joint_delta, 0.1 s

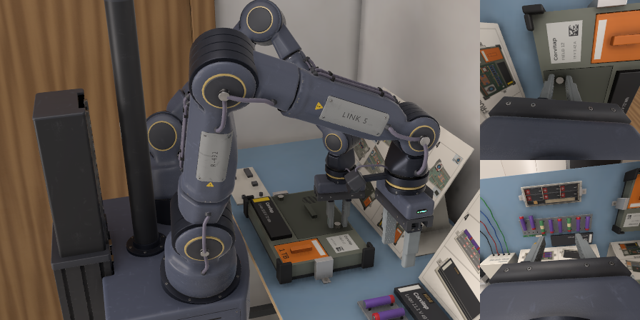R joints 8 4 -4 105 -21 68 -4, 375 -342 242, 0 0 -100, 0 100 0, 60. L joints -21 48 6 103 -34 44 134, 426 24 63, 0 0 -100, -99 16 0, 22. Torso joints 538. Base. Camera -84 -1099 845, 21 87 -45, 97 -25 -3

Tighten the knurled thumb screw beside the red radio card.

R500500500499500501499500 L450499432499572480729500 B500500500
